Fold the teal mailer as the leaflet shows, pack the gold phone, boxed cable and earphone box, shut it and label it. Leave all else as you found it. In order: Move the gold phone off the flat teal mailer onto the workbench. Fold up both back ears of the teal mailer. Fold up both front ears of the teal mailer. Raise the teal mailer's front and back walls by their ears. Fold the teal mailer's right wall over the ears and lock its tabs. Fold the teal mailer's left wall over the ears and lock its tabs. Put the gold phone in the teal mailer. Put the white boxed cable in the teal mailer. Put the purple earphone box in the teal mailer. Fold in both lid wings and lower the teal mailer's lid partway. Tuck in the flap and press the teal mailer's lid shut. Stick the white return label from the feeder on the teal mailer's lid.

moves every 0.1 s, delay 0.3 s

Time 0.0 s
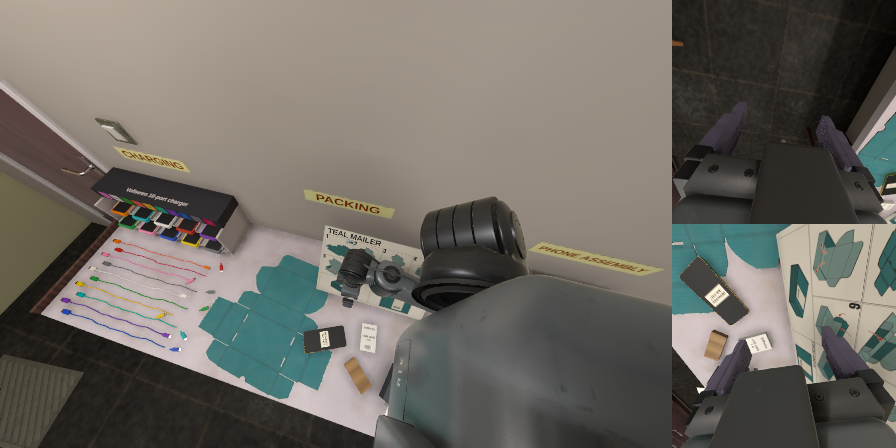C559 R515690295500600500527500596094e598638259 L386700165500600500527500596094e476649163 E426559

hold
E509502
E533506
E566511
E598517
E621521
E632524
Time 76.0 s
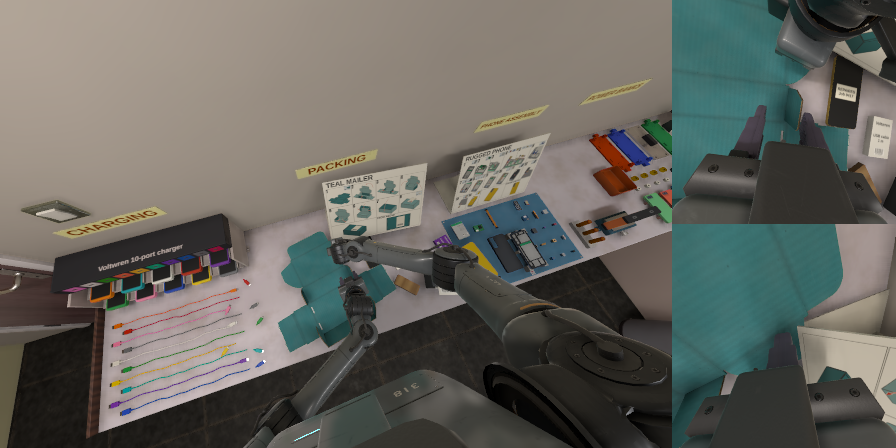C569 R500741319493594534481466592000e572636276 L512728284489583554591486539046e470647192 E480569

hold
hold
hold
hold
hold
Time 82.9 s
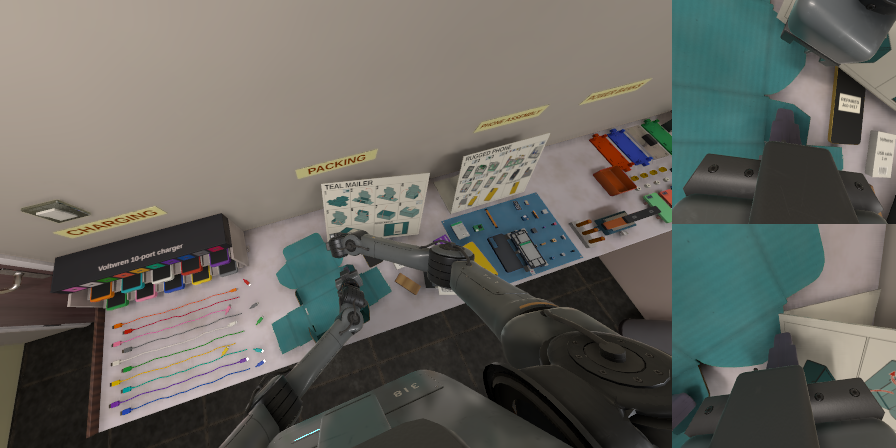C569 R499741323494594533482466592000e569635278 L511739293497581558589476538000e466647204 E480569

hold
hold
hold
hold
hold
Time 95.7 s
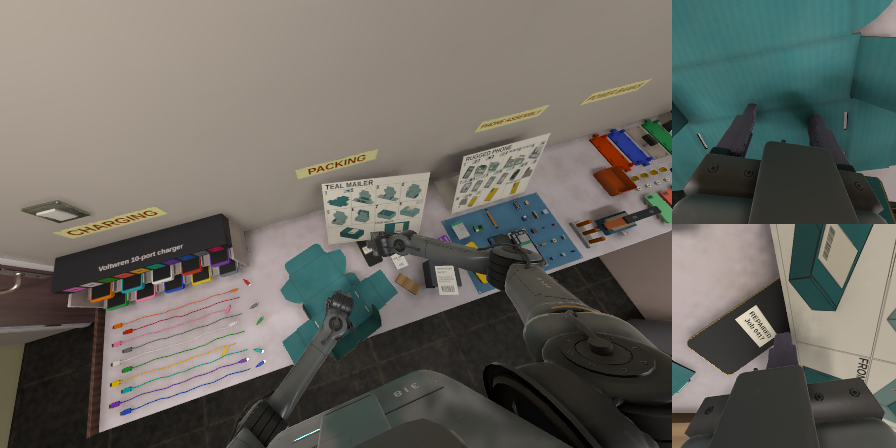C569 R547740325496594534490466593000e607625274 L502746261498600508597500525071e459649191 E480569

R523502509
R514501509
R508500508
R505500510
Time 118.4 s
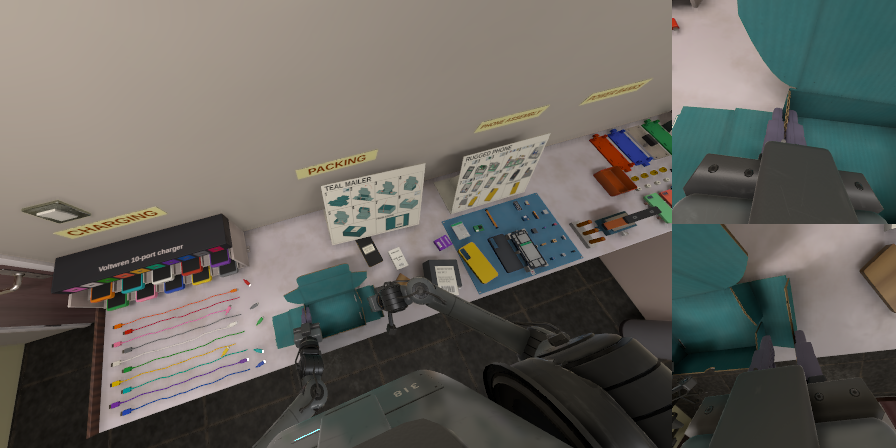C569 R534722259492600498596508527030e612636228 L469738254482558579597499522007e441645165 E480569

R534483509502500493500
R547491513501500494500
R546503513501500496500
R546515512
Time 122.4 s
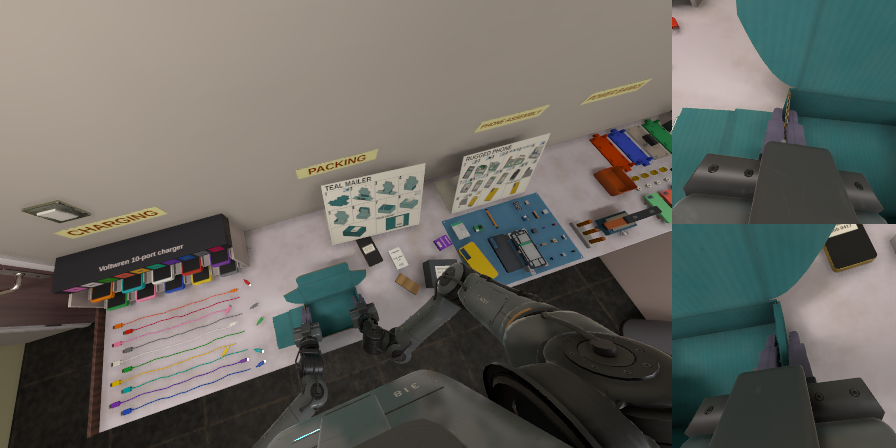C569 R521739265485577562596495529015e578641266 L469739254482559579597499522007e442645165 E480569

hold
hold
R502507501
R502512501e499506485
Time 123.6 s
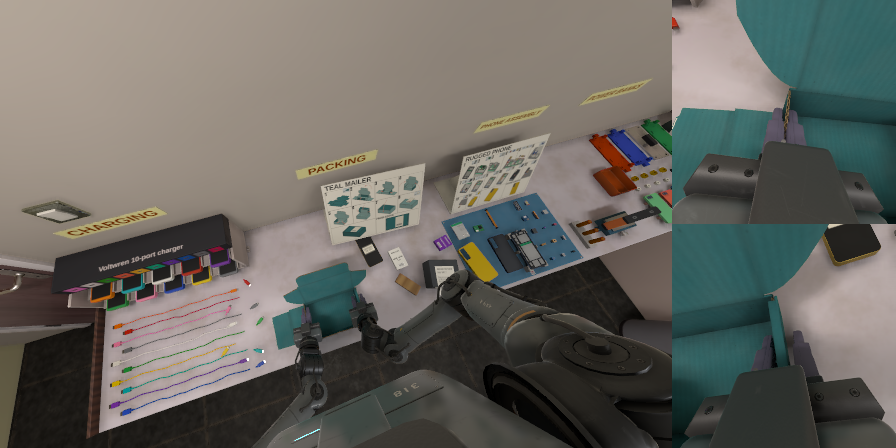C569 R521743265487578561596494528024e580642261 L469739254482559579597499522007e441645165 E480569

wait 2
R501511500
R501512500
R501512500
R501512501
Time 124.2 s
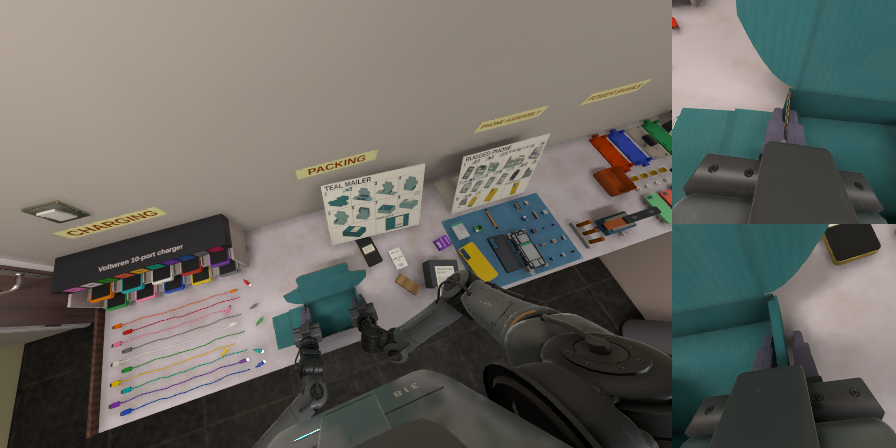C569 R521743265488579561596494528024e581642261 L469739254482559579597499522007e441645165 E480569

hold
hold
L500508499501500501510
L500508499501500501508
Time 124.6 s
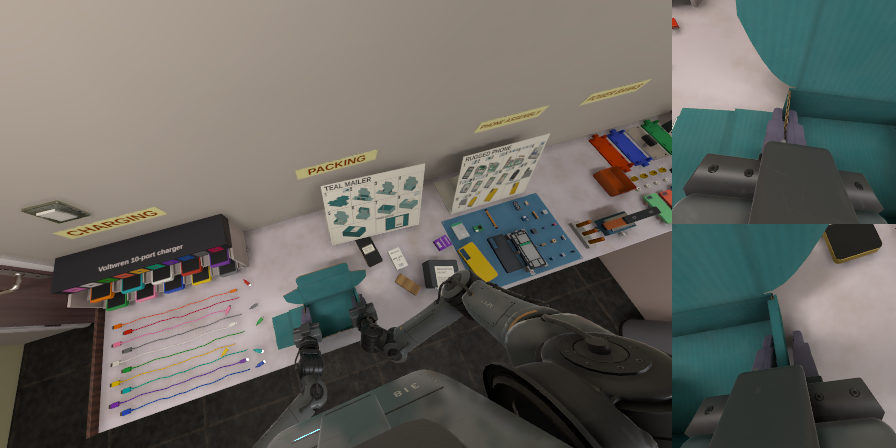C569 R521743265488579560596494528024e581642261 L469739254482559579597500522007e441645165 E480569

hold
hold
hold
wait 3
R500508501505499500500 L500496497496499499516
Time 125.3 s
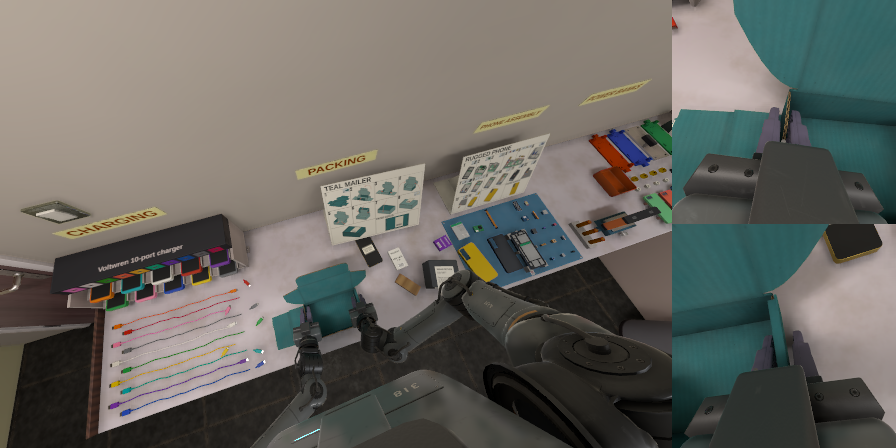C569 R521743265488579560596494528024e581642261 L469739255482559579598500522015e441645165 E480569

R499506500 L500486496490498497500
R500506500505499501500 L500479493488498497500
R500506500 L502480488486498497500
L502481483485498496500e486492489
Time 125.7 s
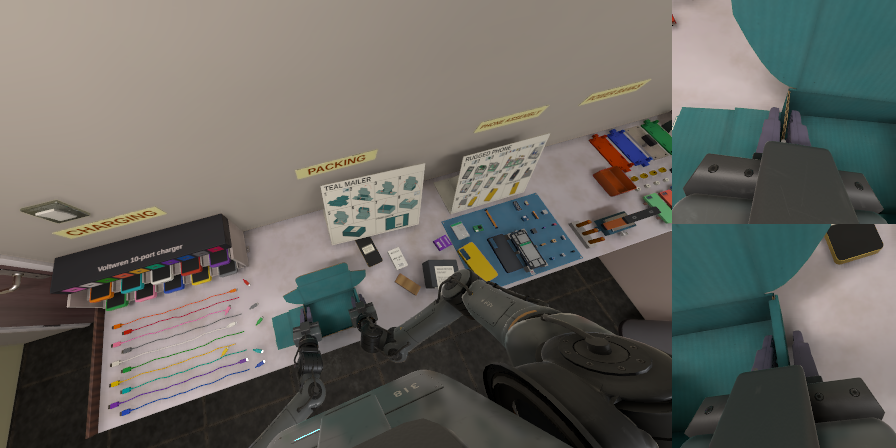C569 R521743265487579560596493529024e581642262 L469736254483566573597499523021e438644163 E480569

L502481482486498496500e486492490
L498487484488499497500
L495494487490500497500
L485500485490500495500
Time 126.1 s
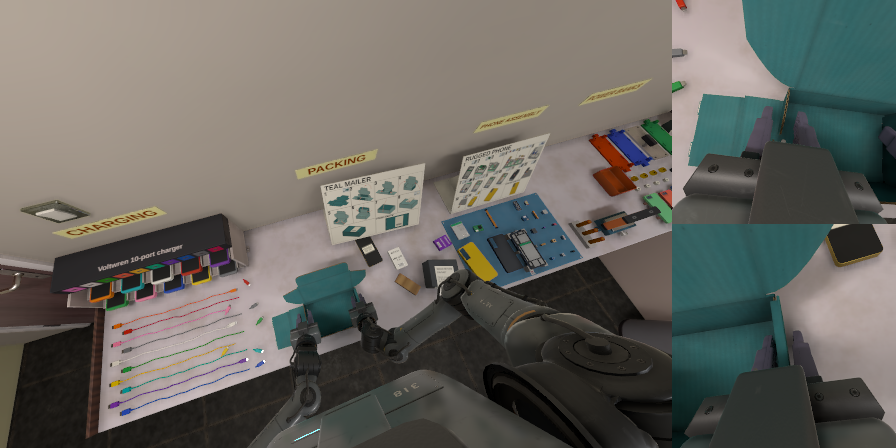C569 R521743265486578561595494529024e580642262 L469727247485581556596499526031e431640158 E480569

L477505480489501493500
L471509479487501492500
L469512481485501492500
L467516485484500492500
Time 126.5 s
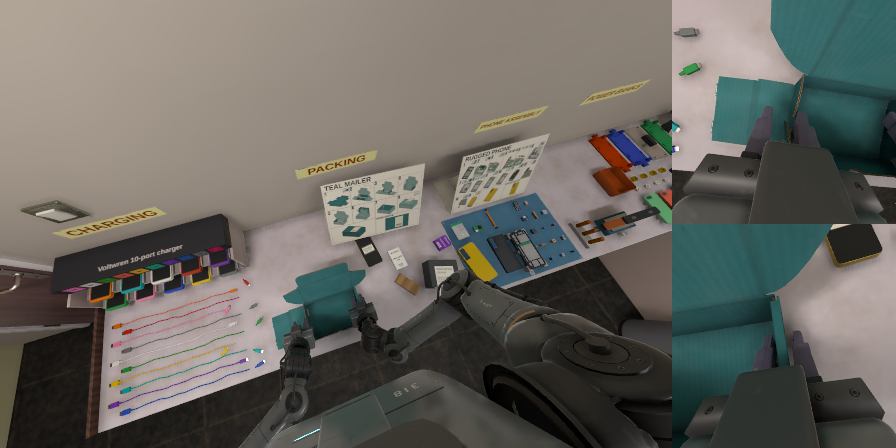C569 R521743265486578561595494529024e580642262 L463727240492590542596497526031e423636153 E480569

L467520488484500493500
L467522490483500494500
L470523491484500494500
L480522494489500495500
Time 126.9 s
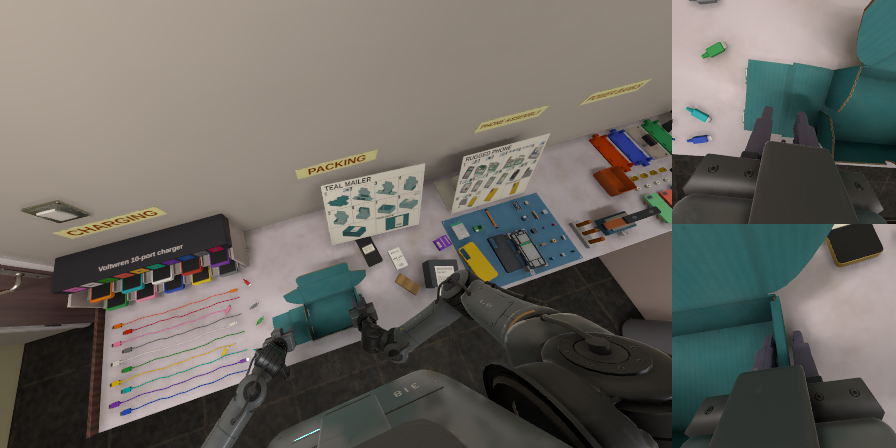C569 R521743265486578561595494529024e580642262 L449733233502598520596492527031e417632152 E480569

L491522497494500497500
L497519499
L499515500
L500509499
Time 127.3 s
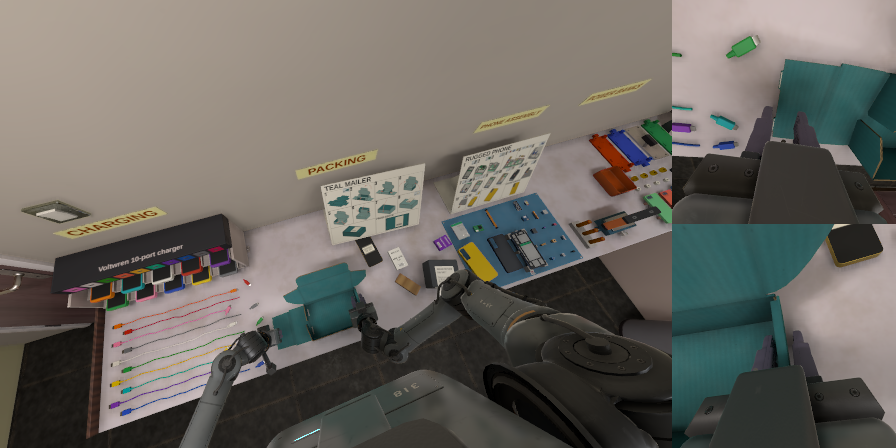C569 R521743265486578561595494529024e580642262 L440743231509600503595491529031e420637159 E480569

hold
hold
L505502503
L510502506500499500500
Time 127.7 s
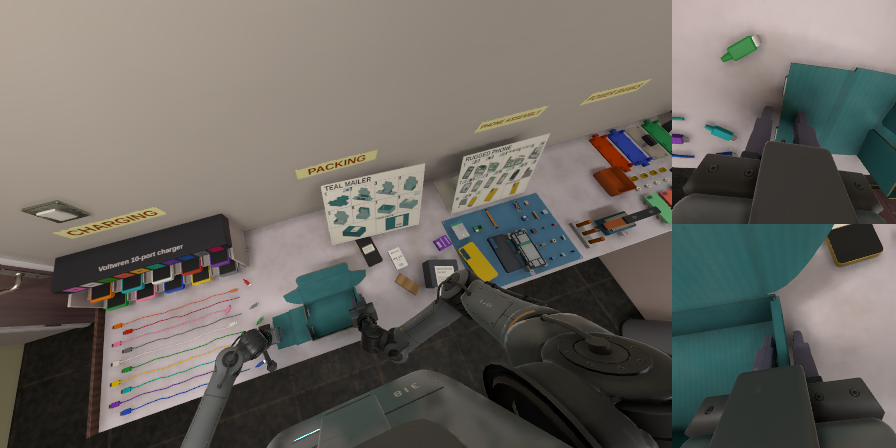C569 R521743265486578561595494529024e580642262 L440747231508600503595491529031e421638161 E480569

L512501507
L510501505
L504498502
L504495502
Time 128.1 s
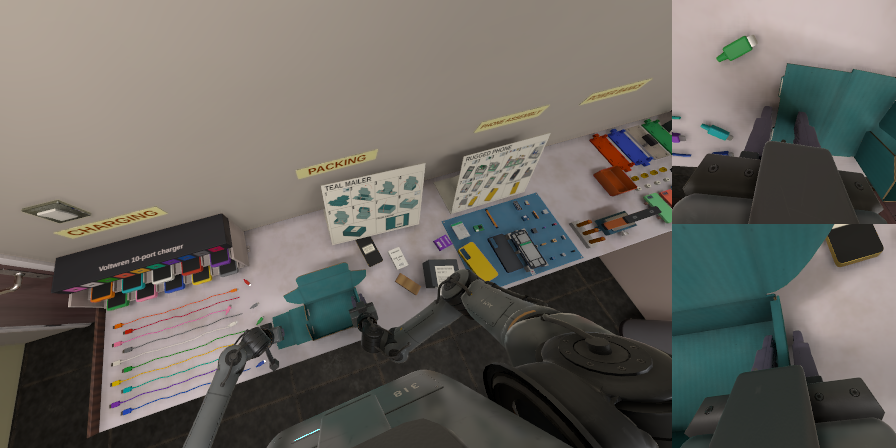C569 R521743265486578561595494530024e581642262 L442747232508600502595492530032e422639162 E480569

L505490502
L507485502
L509482502e499498495
L512481503
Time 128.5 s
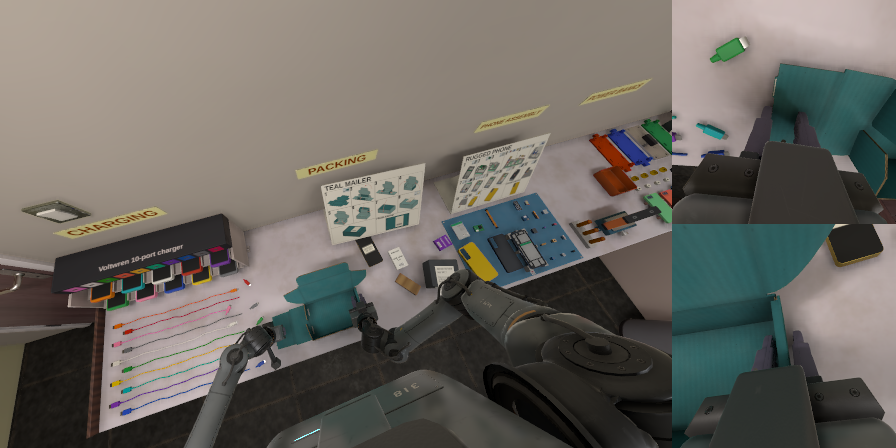C569 R521743265486578561595494529024e581642262 L442745233507600502595492530032e423639161 E480569

L515482504
L515485504
L505494501
L492505497
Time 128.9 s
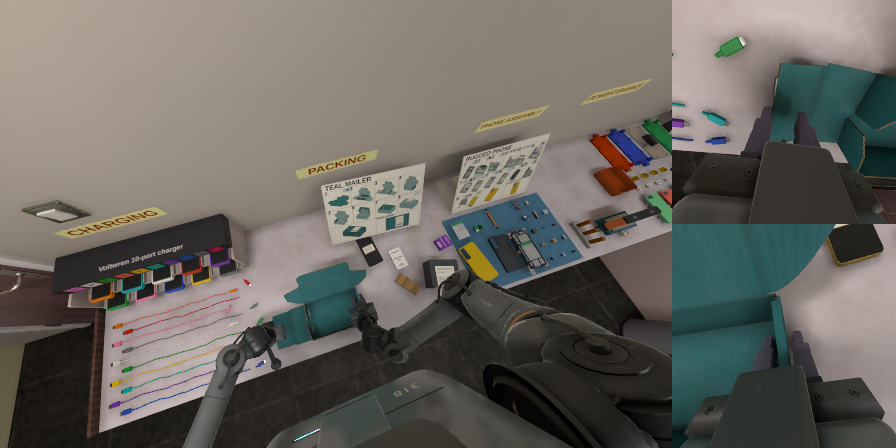C569 R521743265486578561595494530024e581642262 L445736234507600502595493530032e423638159 E480569

L485517494
L485524495
L491524497
L498520499
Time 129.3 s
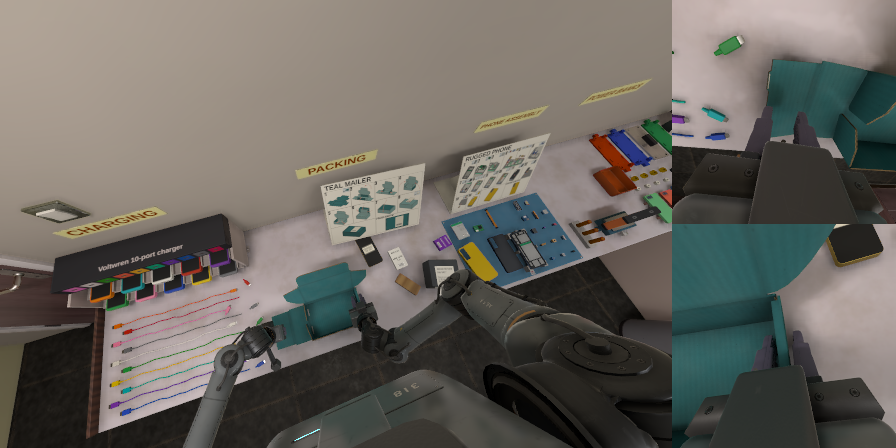C569 R521743265486578561595494530024e580642262 L443738233508600502595491530031e422638159 E480569

L503511501
L506501501
L508488501
L512477502
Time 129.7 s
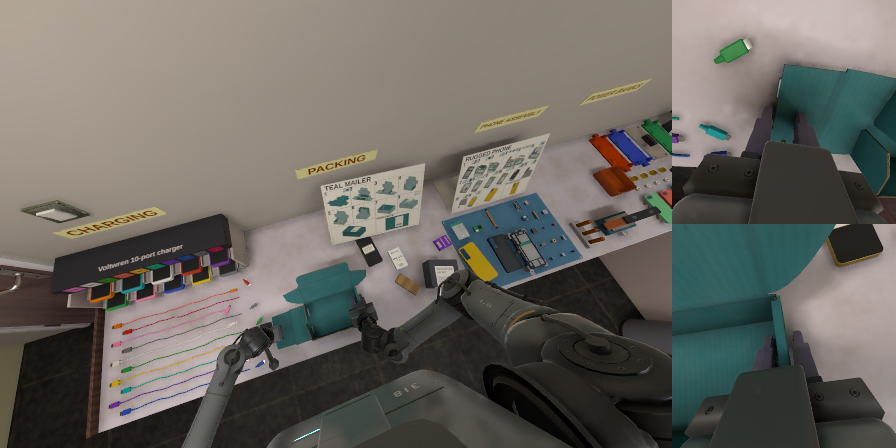C569 R521743265486578561595494530024e580642262 L442746232508600503595491530030e422639162 E480569

L517473504
L520474505
L523476506
L524478507
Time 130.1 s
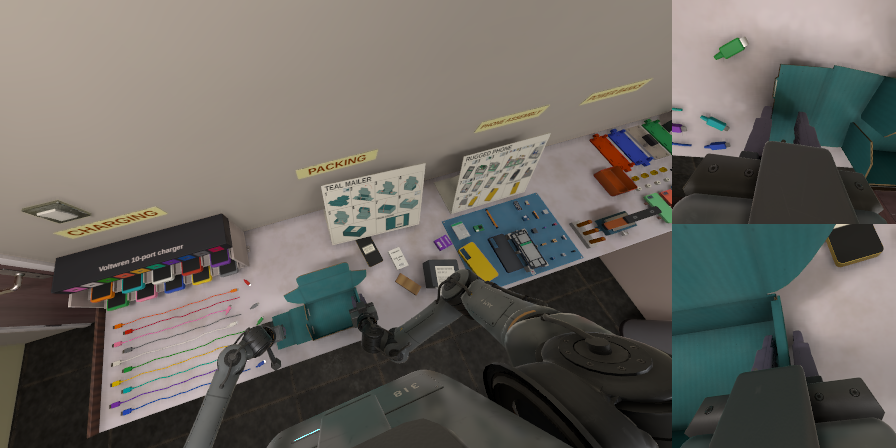C569 R521743265486578561595494530024e581642262 L445738233507600502595493530032e423638159 E480569

L523479507
L523480507
L524481507
L526483508
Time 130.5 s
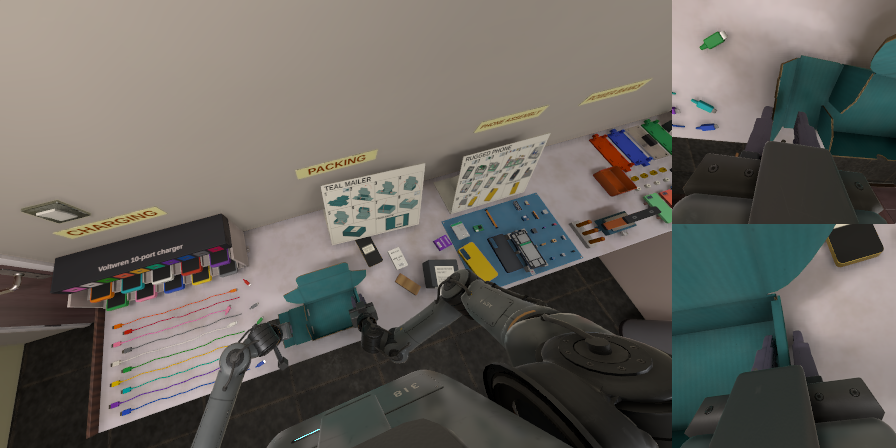C569 R521743265486578561595494530024e581642262 L454728236508600502595492530031e429640158 E480569

L527486509
L522488507
L495485499499500503500
L467483490498500506500
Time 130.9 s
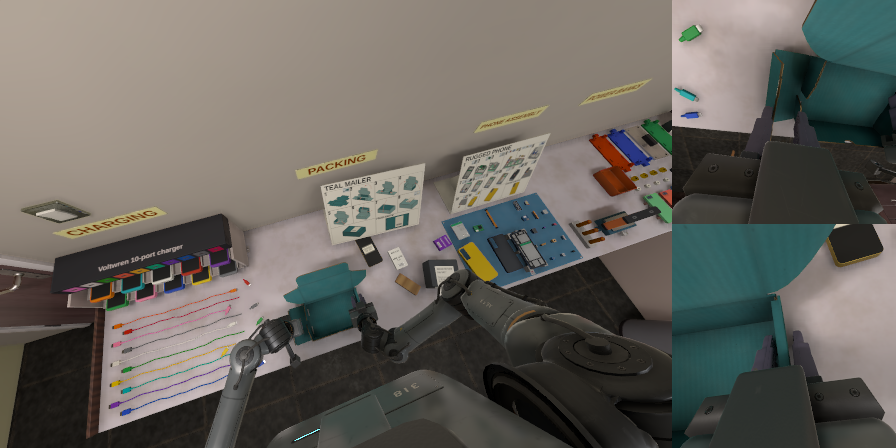C569 R521743265486578561595494530024e580642262 L465720239508600502595491530031e436642159 E480569

L455492484498500506500
L455503484499500504500e490494489
L455515486e474492493
L458524487e466490495
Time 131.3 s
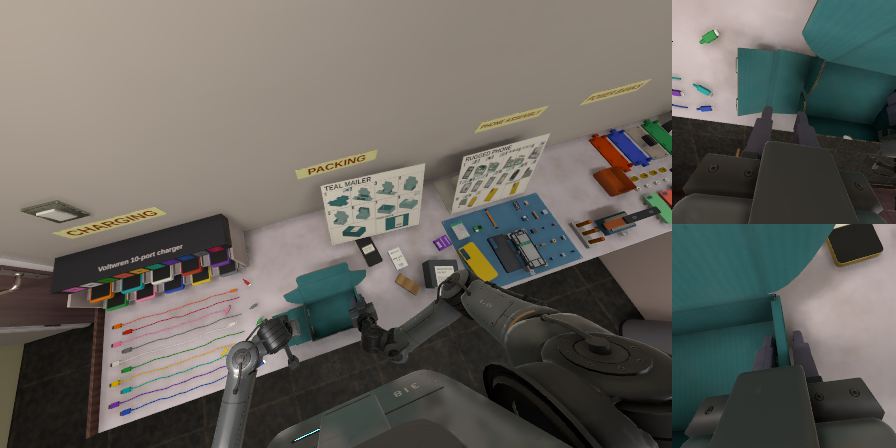C569 R521743265486578561595494530024e580642262 L456715237502600501595498530031e441641155 E480569

L464531488
L472535491
L485536495
L498531499
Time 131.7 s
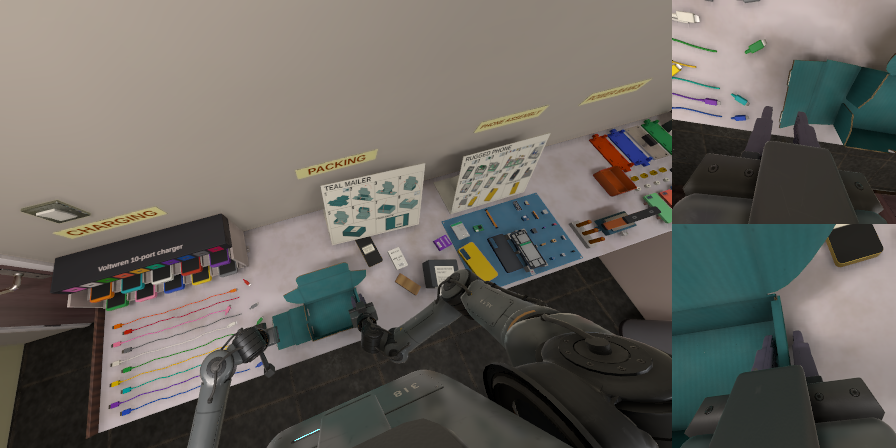C569 R521743265486578561595494530024e581642262 L438725231500600500595500530031e428637153 E480569

L510513503
L519494505
L524482507
L526477508
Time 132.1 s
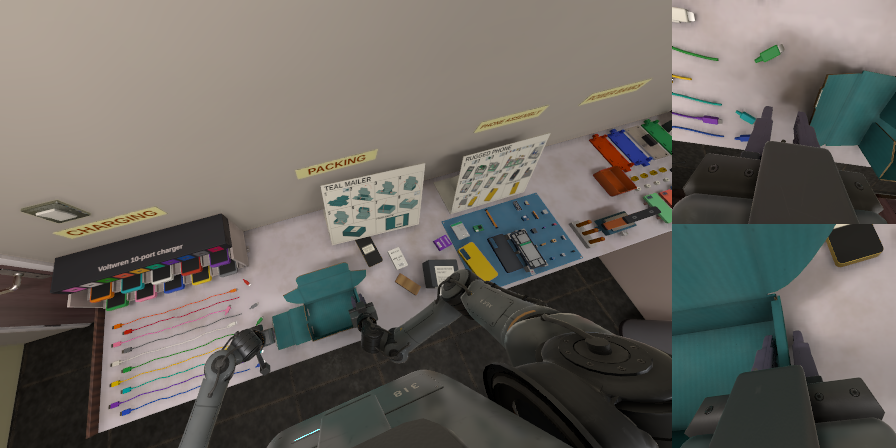C569 R521743265486578561595494530024e580642262 L436736230500600500595500530031e423637156 E480569

L529475509
L532476510
L536480511
L538485511500500500540
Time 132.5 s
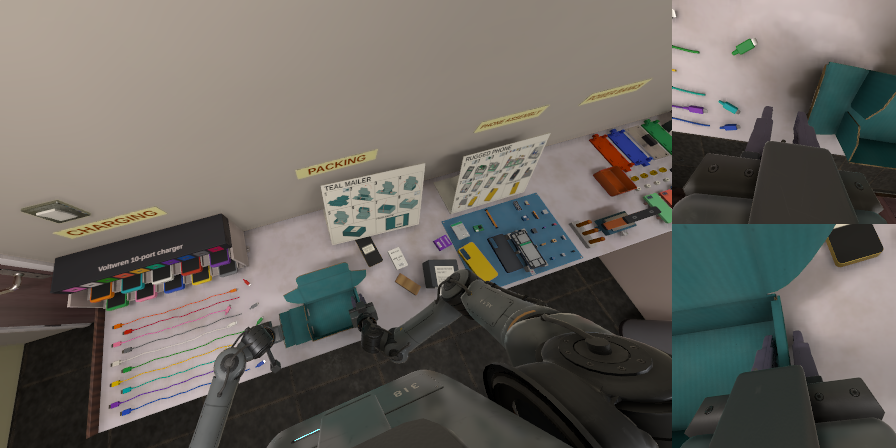C569 R521743265486578561595494530024e581642262 L447727234500600500596500530030e429639155 E480569

L538492512
L536498511
L531506510
L525512509501500500500
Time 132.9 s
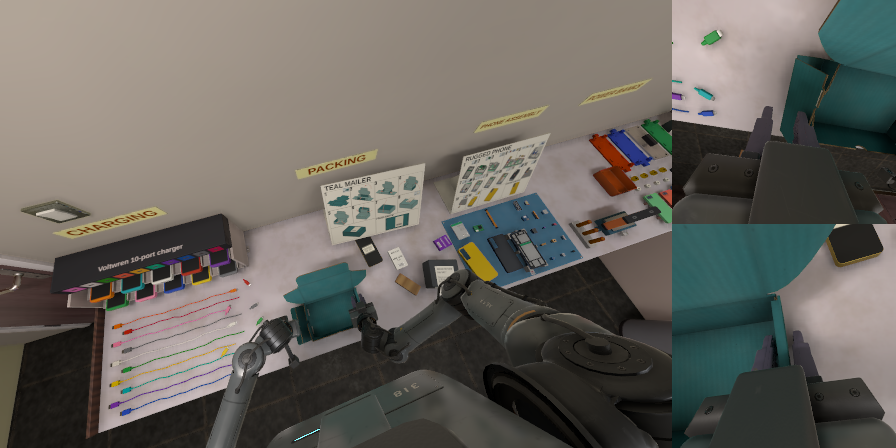C569 R521743265486578561595494530024e580642262 L463721239500600500595500530033e434642159 E480569

L518517509505500502500
L512521509509500504490
L503521508512500505500
L499518507514500505500e466491537
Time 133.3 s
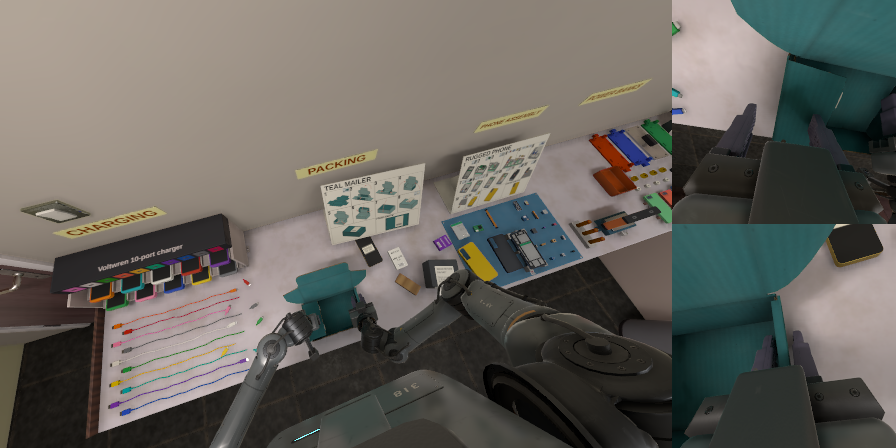C569 R521743265486578561595494530024e580642262 L475725243499600503596500529070e428644170 E480569

L495516505515500506500e476492536
L493515505516500507500
L492513505516500507484
L493510505515501507468
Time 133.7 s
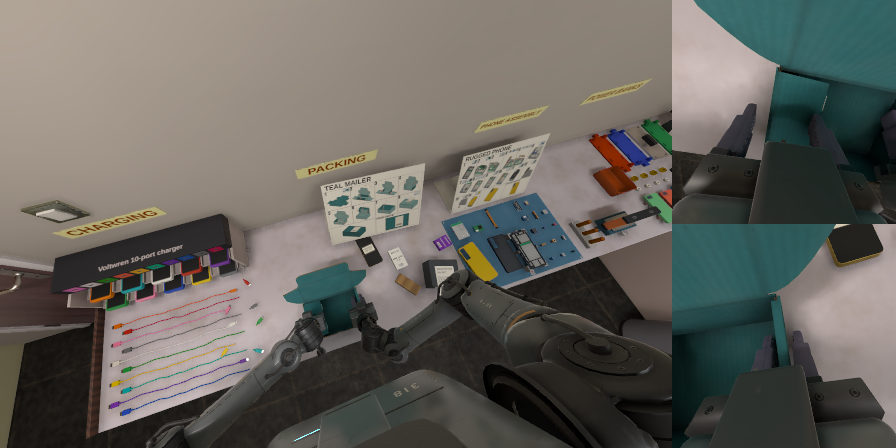C569 R521743265486578561595494530024e580642262 L475733246491597523595502530060e414640187 E480569

L489509505514501507500
L492507505514501506490
L493506505514500507500
L491506505512500507487
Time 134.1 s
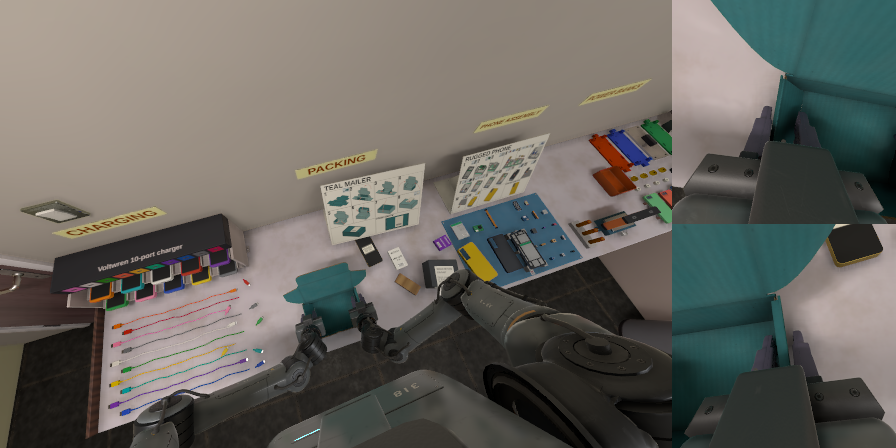C569 R521743265486578561595494530024e580642262 L472738249482587545596504529029e414640199 E480569

L492504503507500504500
Le507502504
hold
hold
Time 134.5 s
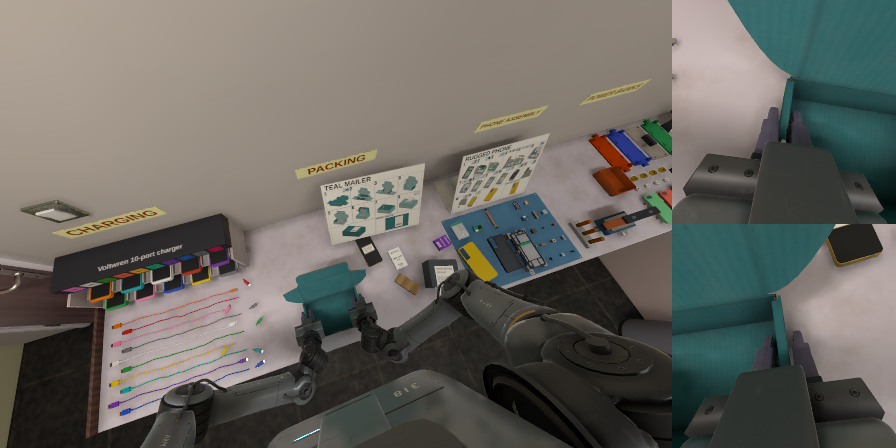C569 R521743265487578561595494529024e580642262 L470739251479577560596505528016e420642202 E480569

L497502502500498502495
L497502502500498502504
hold
L497504501
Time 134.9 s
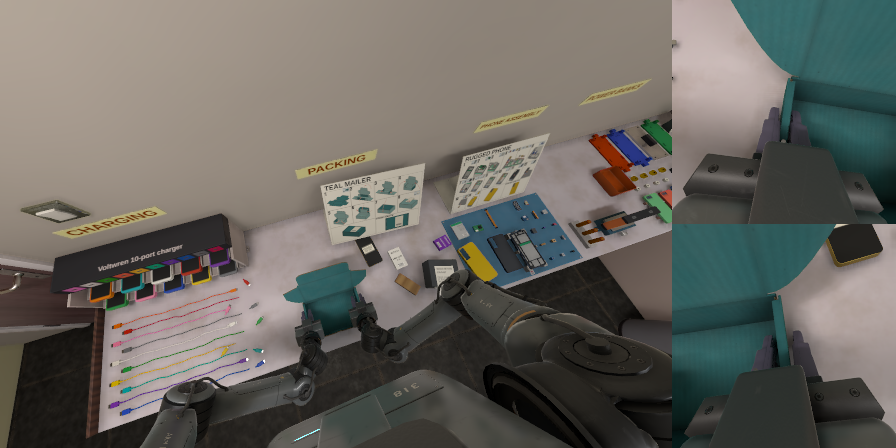C569 R521743265487578561595494529024e580642262 L470739251478577560596505528015e421642203 E480569

L497509501
L497514501
L497518500
L498517500500499503510
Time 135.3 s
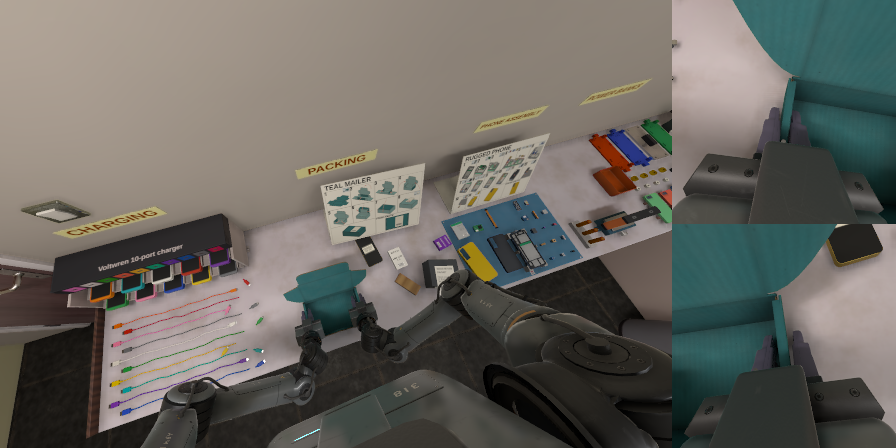C569 R521743265487578561595494529024e580642262 L470740251478577560596505529015e421642203 E480569

L498514500500499503509
L498513500501499503500
hold
hold
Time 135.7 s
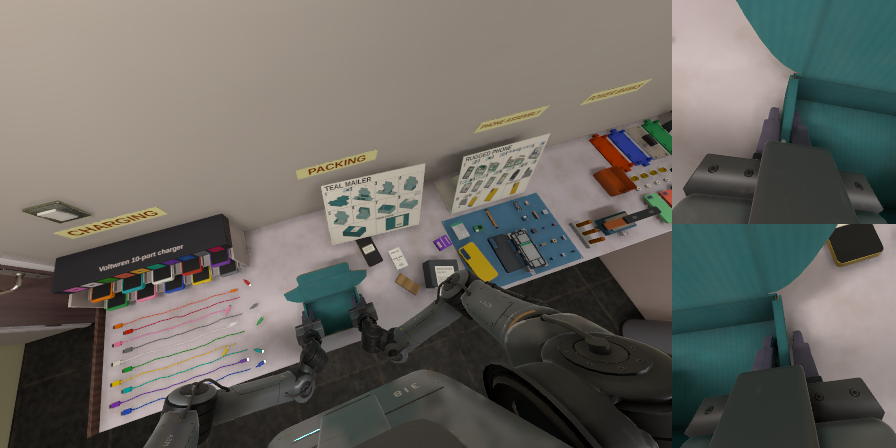C569 R521743265486578561595494529024e581642262 L470743251479578559596505528019e422643202 E480569

hold
hold
hold
L498511501
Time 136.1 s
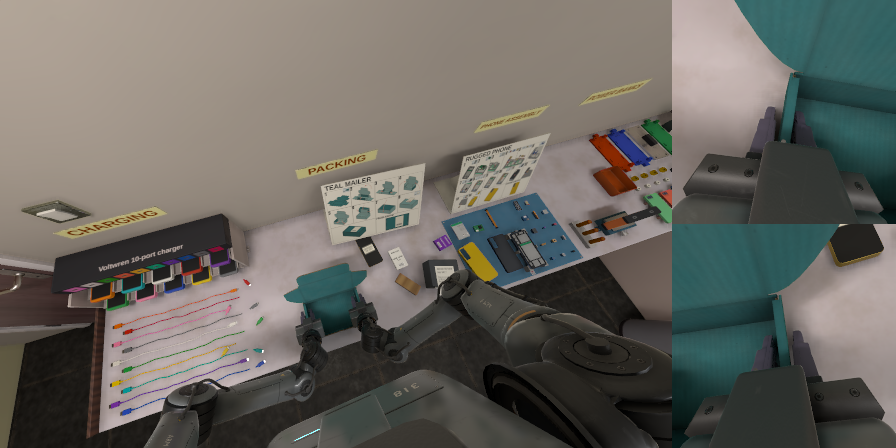C569 R521743265486578561595494529024e581642262 L470743251478579558596506529024e422643202 E480569

L498513501
hold
hold
R503500496497502499506 L499501497497499499506
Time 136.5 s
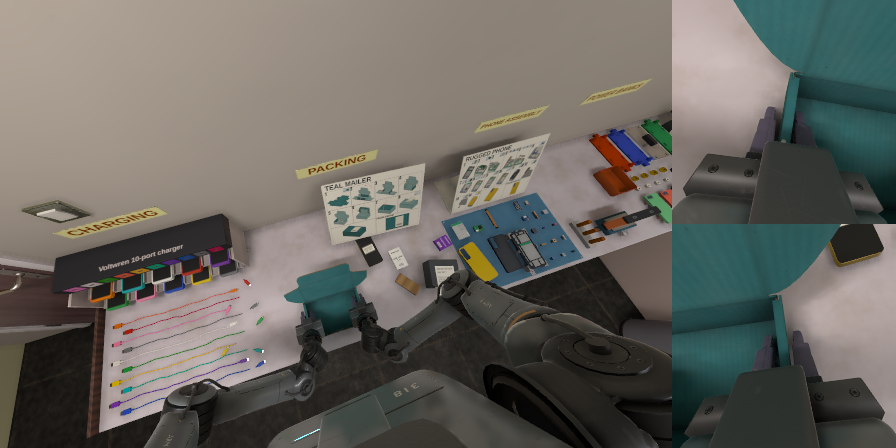C569 R521743265486578561595494529024e581642262 L470743251478579557596506529024e422643202 E480569

R504492493490503497500 L501490494490498496500
R502485491486502497500 L504482493487498495500
R501483491485501498500 L506479492485499494500
R501484492485501498500 L505481492485499493500e483492476
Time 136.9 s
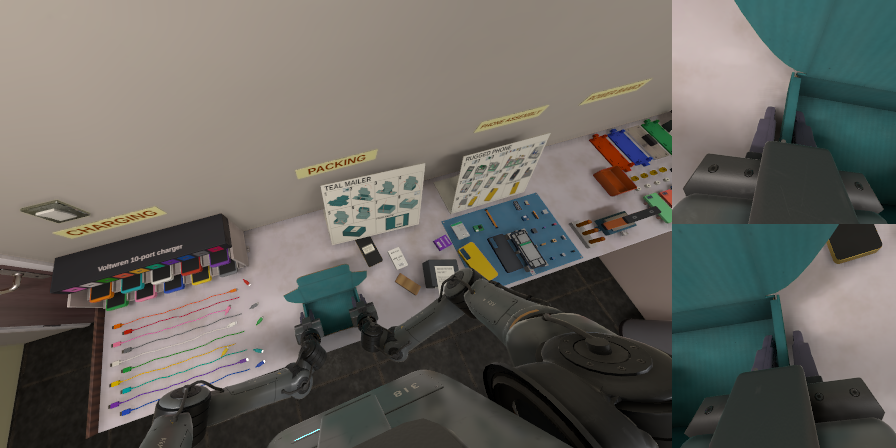C569 R522741264490583554596494528024e585641263 L469741249480585549595505529024e416641200 E480569

R500486492485501498500 L504483492484500492500e493496468
R501487493485501497500 L504484493484500493500e505501463
R502488493486500497500 L503485493485500493500e517507464
R501488493486500498500e515504466 L503485494487502493500e529510463
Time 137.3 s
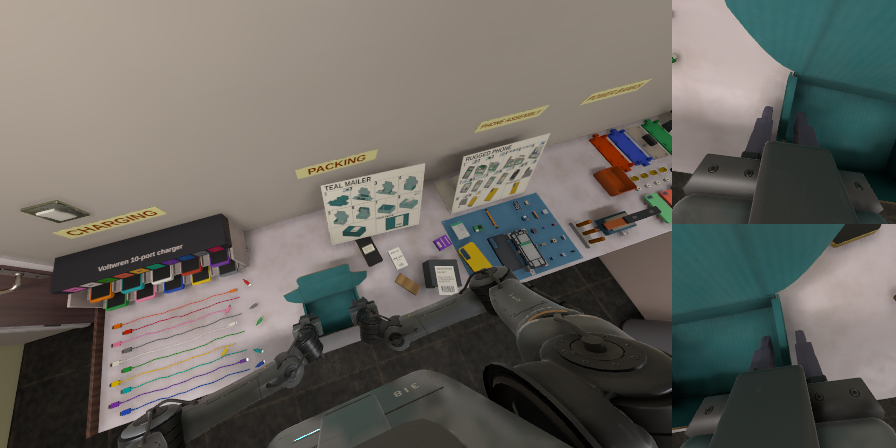C569 R522734260494594534596497527030e600636261 L472733246489596527596503529030e409638189 E480569

R501487494485500498540e506507460 L499484496488504493500e542512464
R502488495487500498540 L494486496492508493500
R506491497492500498540 L489488500498513493500
R509494499497499499540 L488490503502516494500
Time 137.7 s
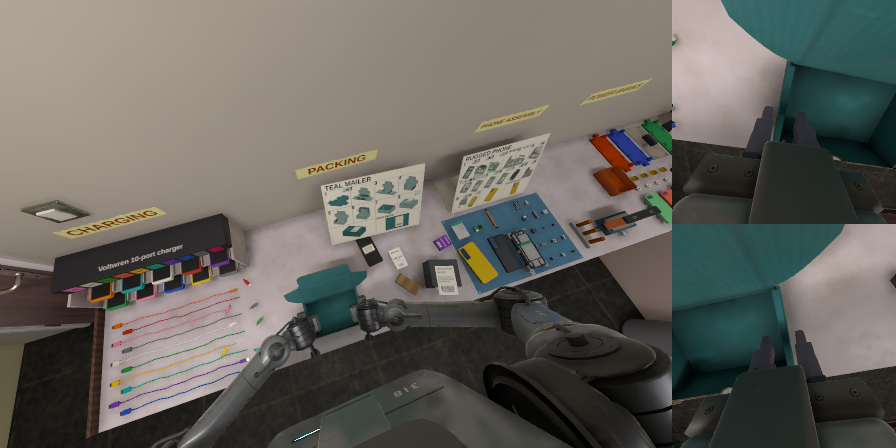C569 R522728257497599512596499527030e606638246 L473725243500600506596498527030e422642173 E480569

R515497504503499500540 L489491504504517494500
R520500506508499502540 L490491505505516493500
R524501507511498503528e528474540 L491491504505515494500e483494502
R528500507513498503500e523473540 L491491504505514494500
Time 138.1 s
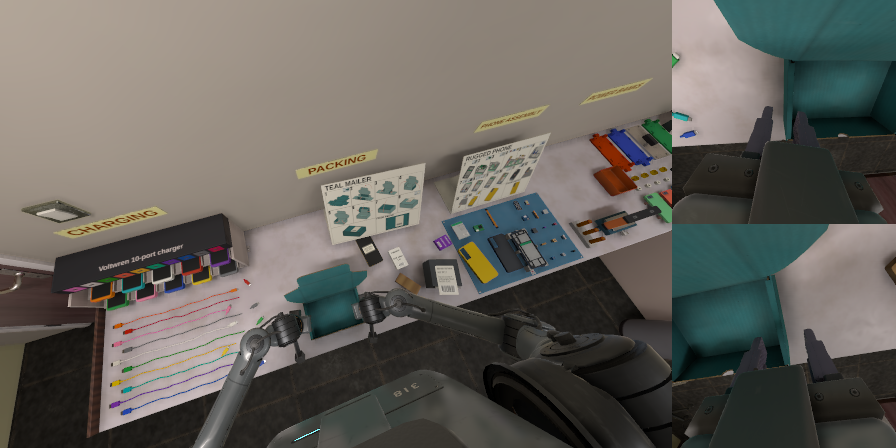C569 R527725257499600507596499528066e609638239 L468721243511599506599488504030e425642168 E480569

R529500507514498503500 L490492503504514494500
R530500509514498503500 L490492502504515494500
R532501512515498503500 L491491503505516494500
R531501515515497503500 L490490503505516493500
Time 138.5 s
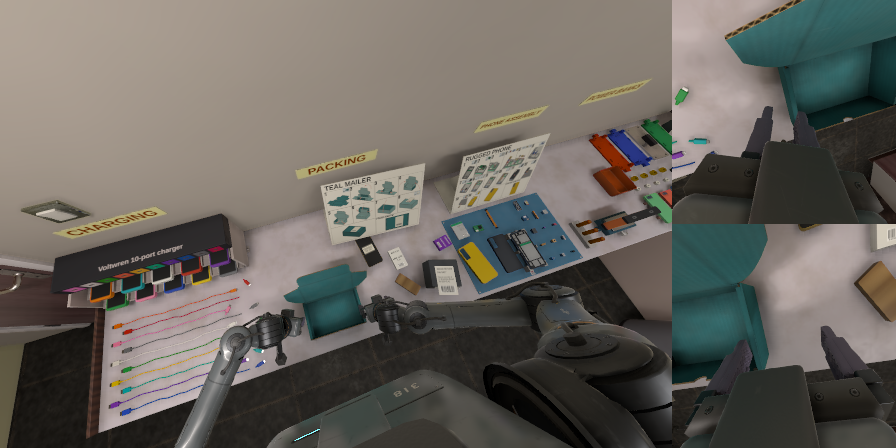C569 R538725259494597525595498531094e619627256 L464716245523597509596480481030e417639168 E480569

R522501520511497503500 L489490502504516493500
R511502527506498502500 L489490503504516493500
R500503535501499500500 L490490504505516493500
R491505540497499499500e500490518 L490490503505516493500
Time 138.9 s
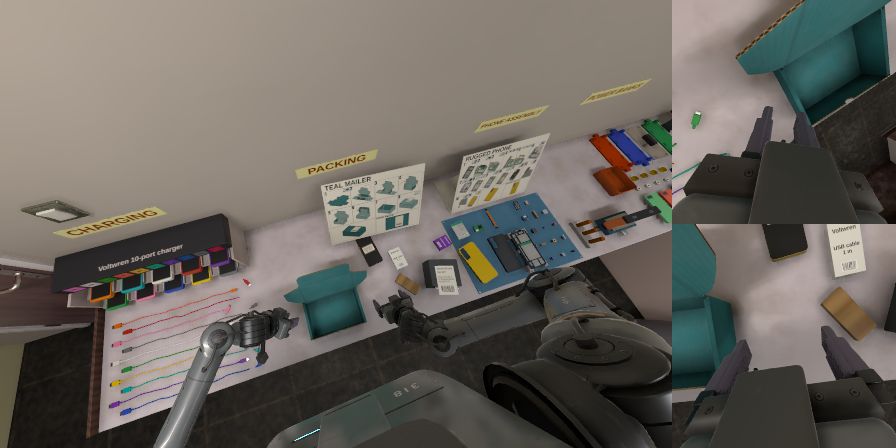C569 R551725266488589543594496534094e622622260 L459712246535593509586473456030e410636171 E480569

R486505543494498499500 L489490502505516493500e478488512
R486505542493498499500 L489489504505517494500e471482518
R486505541493498498500 L489489506504517494500e472482524
R486505541493498498500 L491490510503517493500e477484530
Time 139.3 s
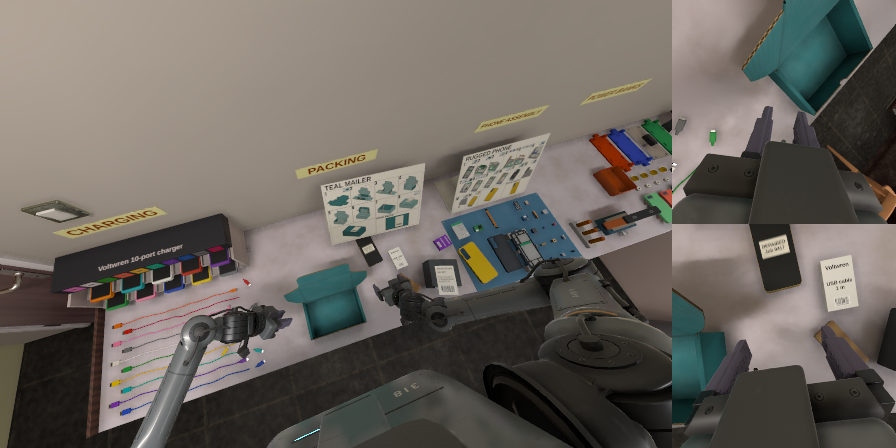C569 R548727283487591541593496537094e622618267 L455707247546588506568468434030e402632174 E480569

R486504542492498498500 L492491519501517493500e484488541
R486504541492498498500 L493492528499517494500e490490554
R486504541493498498500 L495492538498517495500e497490567
R487504537494499499500 L495492541497515496500e504487571
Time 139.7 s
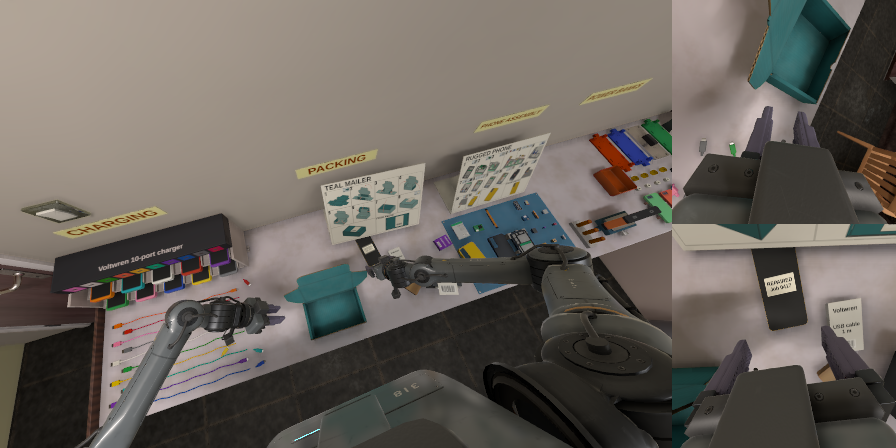C569 R542729302489595531592498540094e616619273 L451703252555583496546466418030e392625188 E480569

R492503522496499499500 L497495528497509498500e505489547
R498501506
hold
L501500499
